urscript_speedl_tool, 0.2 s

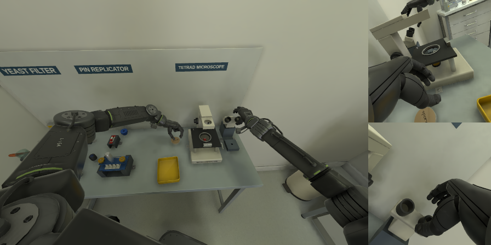R 288 447 514, -3 82 57, -5 -57 82, 52, tips 12 7 104, 18 71 106, 3 72 105, -10 73 102, -23 74 92. L -39 533 447, 24 92 -31, -94 15 -30, 25, tips 13 -20 105, 19 -58 105, 5 -58 105, -9 -34 55, -18 -33 50. Base. Camera 637, 0 69 73, 100 0 0

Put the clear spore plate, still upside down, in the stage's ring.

speedl(in_tool([0.001, 0.001, 0.000, 0.00, 0.00, 0.00]), a=5) # right
rq_move(91) # right
set_thumb([0.000, 0.000, 0.000]) # right
set_index([0.000, 0.000, 0.000]) # right
set_middle([0.000, 0.000, 0.000]) # right
set_ring([0.000, 0.000, 0.000]) # right
set_little([0.000, 0.000, 0.000]) # right
speedl(in_tool([-0.070, 0.018, 0.015, 0.26, 0.23, -0.67]), a=5) # left
rq_move(174) # left
set_thumb([0.000, 0.000, 0.000]) # left
set_index([0.000, 0.000, 0.000]) # left
set_middle([0.000, 0.000, 0.000]) # left
set_ring([0.000, 0.000, 0.000]) # left
set_little([0.000, 0.000, 0.000]) # left
set_base([0.000, 0.000, 0.00])
